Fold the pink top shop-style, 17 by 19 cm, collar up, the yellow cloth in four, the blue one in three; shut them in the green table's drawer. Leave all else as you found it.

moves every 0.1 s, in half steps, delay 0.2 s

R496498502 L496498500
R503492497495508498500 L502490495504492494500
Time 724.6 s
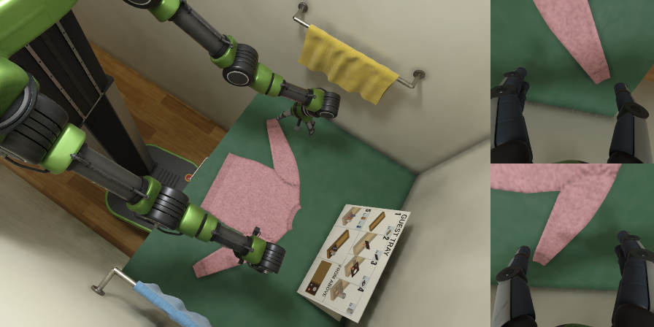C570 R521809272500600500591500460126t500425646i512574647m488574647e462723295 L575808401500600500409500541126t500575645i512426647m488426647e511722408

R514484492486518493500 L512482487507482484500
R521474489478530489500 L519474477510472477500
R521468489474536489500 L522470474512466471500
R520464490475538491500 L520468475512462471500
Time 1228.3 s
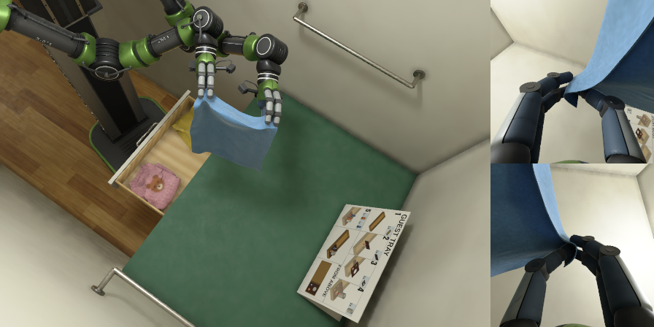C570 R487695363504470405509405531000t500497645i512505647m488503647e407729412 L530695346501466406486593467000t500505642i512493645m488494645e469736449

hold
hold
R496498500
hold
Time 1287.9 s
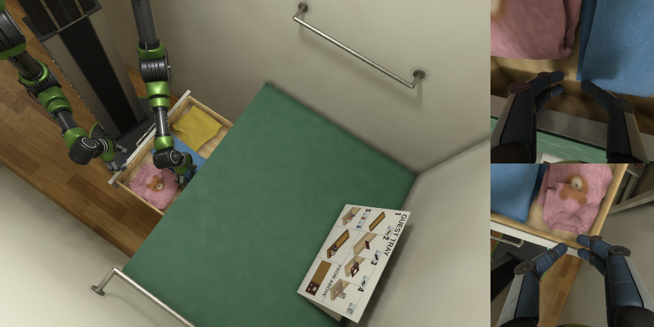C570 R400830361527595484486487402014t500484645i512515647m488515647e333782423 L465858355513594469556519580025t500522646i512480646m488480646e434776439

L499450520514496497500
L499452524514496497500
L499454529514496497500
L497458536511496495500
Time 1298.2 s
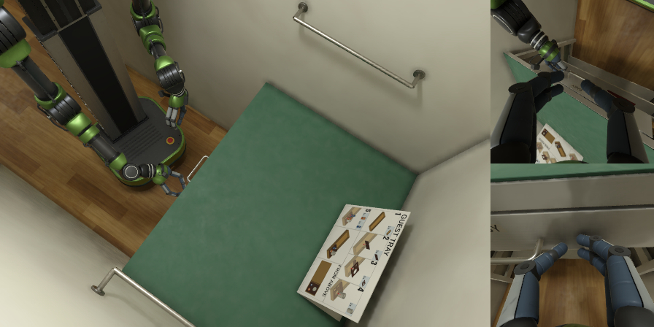C570 R458863343575548454449497414014t500484645i512515646m488515647e353785398 L453818402489581442544556570025t500522646i512480646m488480646e419783499

R506498498
R507498497
R509498496i500501500
R511498495
R510498494
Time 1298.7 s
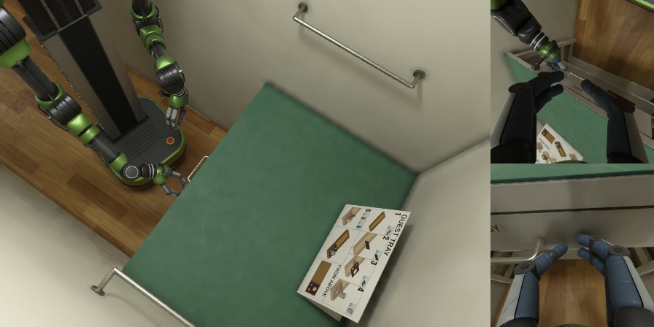C570 R458863343575548453449497414014t500484645i512515647m488515647e354785398 L453818402489581442544556570025t500522646i512480646m488480646e419783499

R510498494
R509498494
R507498497
R506498498
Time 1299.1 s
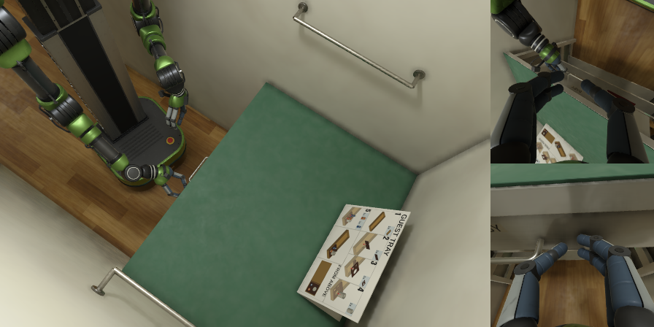C570 R460863342575548453449497414014t500484645i512515647m488515647e355784396 L453818402489581442544556570025t500522646i512480646m488480646e419783499

R506498498
hold
hold
R506498498
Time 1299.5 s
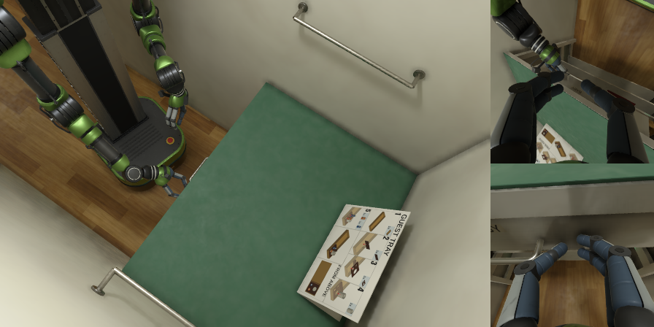C570 R461863342575548453449497414014t500484645i512515646m488515647e356784396 L453818402489581442544556570025t500522646i512480646m488480646e419783499

R507498497
R509498496i500500501
R511498495
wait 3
R506498498 Lt500502500i500497500m500498500
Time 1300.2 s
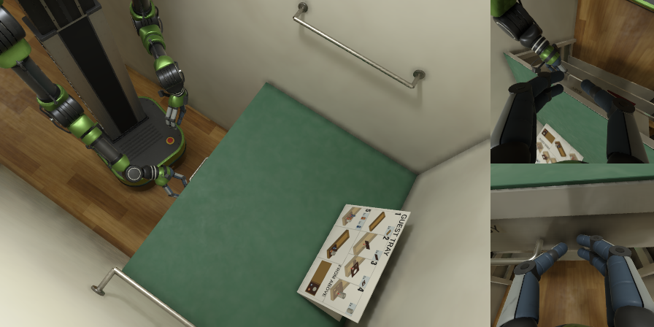C570 R461863341574547453448497415014t500484645i512515646m488515647e357784396 L452818402489581442544556570025t500522646i512480646m488480646e419783499

R500498500i500501502 Lt500504500i500496500m500496500
R488496507
R472496516 Lt500504500i500496500m500496500
R455494523
R444494527t500496500i500503499m500503500 Lt500503500i500496500m500496500
R440492527
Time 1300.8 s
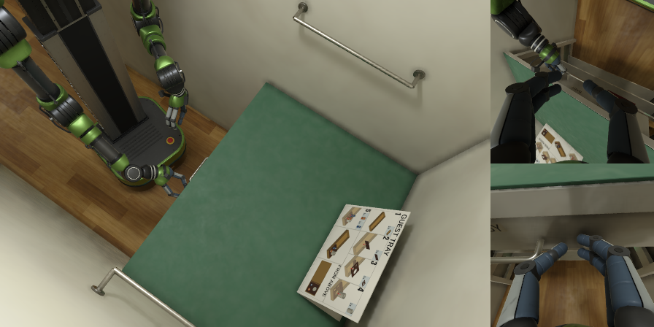C570 R459863342575547453449497414014t500484645i512516648m488515647e355785397 L453818402489581442543556571033t500526646i512476646m488476646e419783499

R440490527499498503500m500504500 Lt500503500i500497500m500496500
R441488524498498505500t500496500i500504500m500505500
R443484523499496507500t500496500i500504500 Lt500504500i500497500m500497500
R443482523499496507500t500494500i500506500m500506500
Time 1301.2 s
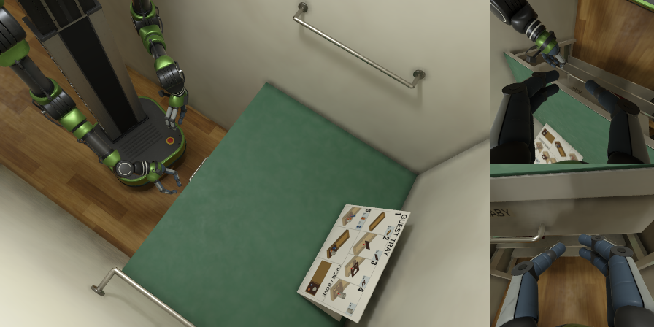C570 R451862346575548454449497414020t500481645i512518647m488517647e346785404 L453818402489581442544556570039t500528646i512472646m488473646e419783499

R442478522499496509500t500496500i500504500m500504500 Lt500504500i500496500m500497500
R442476522499498509500t500494500i500507500m500507500
R443472519497498508500t500497500i500504500m500504500 Lt500503500i500496500m500496500
R443472519497498508500t500493500i500507500m500507500
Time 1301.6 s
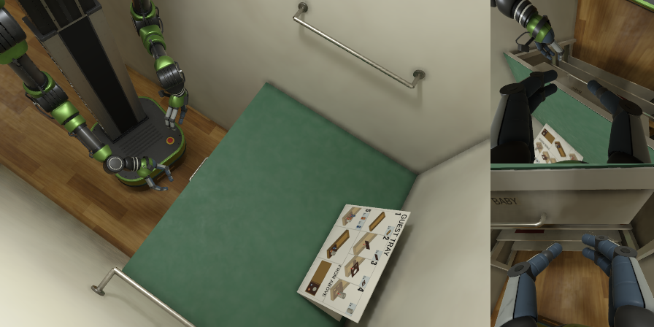C570 R442860350574550455451494413030t500476645i512522647m488523647e339785411 L453818402489581442544556570046t500532646i512470647m488469646e419783499

R445470518499496507500t500496500i500503500m500503500 Lt500503500i500496500m500496500
R448470517499496507500t500493500i500507500m500507500
R456470514499498507500t500497500i500504500m500503500 Lt500504500i500496500m500496500
R465476510t500493500i500508500m500508500
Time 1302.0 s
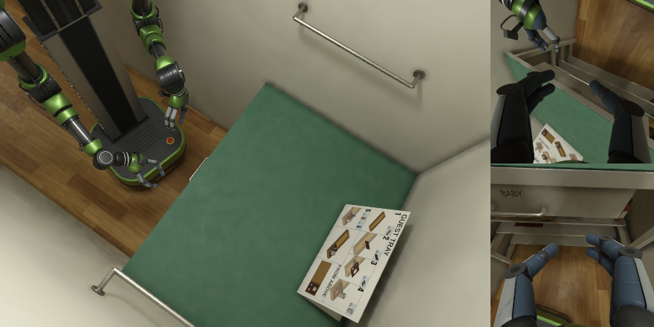C570 R431855353572554456453490412043t500469646i512529647m488530647e332783420 L453818402489581442544556570053t500535646i512465646m488466646e419783499

R476484505
R486492503501500502500
hold
hold
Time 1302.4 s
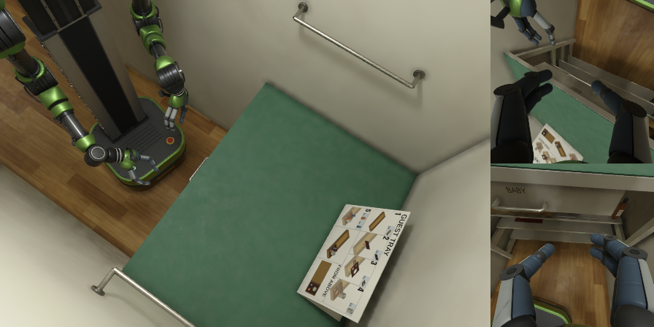C570 R425851355571556456454489412056t500463646i512536647m488536647e329781425 L453818402489581442544556570060t500539646i512462646m488462646e419783499

hold
hold
hold
hold
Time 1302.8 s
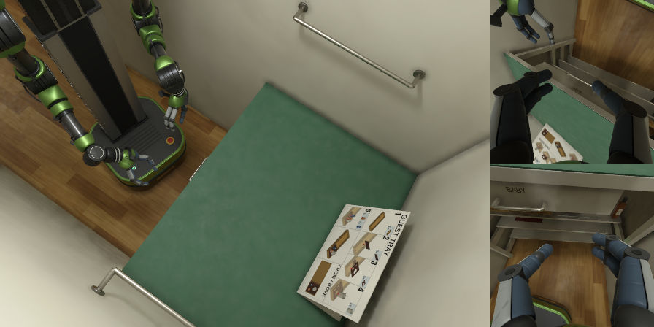C570 R424850355570556456454489412060t500461645i512538647m488538647e329781426 L453818402489581442544556570060t500539646i512462646m488462646e419783499

hold
hold
hold
hold
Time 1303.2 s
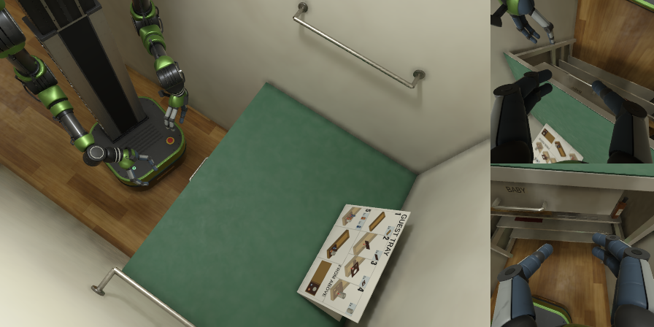C570 R424850355570556456454489412060t500461645i512538647m488538647e329781426 L453818402489581442544556570060t500539646i512462646m488462646e419783499

hold
hold
hold
hold
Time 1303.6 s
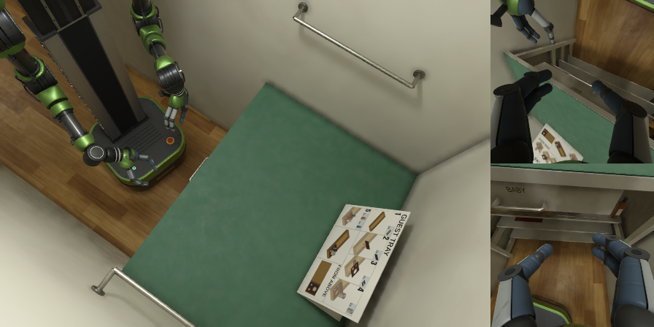C570 R424850355570556456454489412060t500461645i512538647m488538647e329781426 L453818402489581442544556570060t500539646i512462646m488462646e419783499

done
